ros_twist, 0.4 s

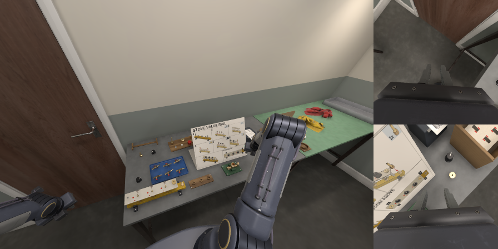R 418 -630 110, 27 -31 -91, -67 -74 5, 42. L 435 420 132, 33 20 -92, 50 -86 0, 24. Base. Head -20 39. Camera 53 -30 798, 73 -27 -62, -34 -94 0

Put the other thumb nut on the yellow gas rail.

right_twist: {linear: {x: -0.007, y: -0.187, z: -0.110}, angular: {x: 0.01, y: -0.12, z: -0.53}}
right_gripper: {position: 0.042}
left_twist: {linear: {x: 0.000, y: -0.001, z: 0.000}, angular: {x: 0.00, y: 0.00, z: 0.00}}
left_gripper: {position: 0.024}
cmd_vel: {linear: {x: 0.000, y: 0.000}, angular: {z: 0.000}}
head: {pan: 0.00, tilt: 0.00}
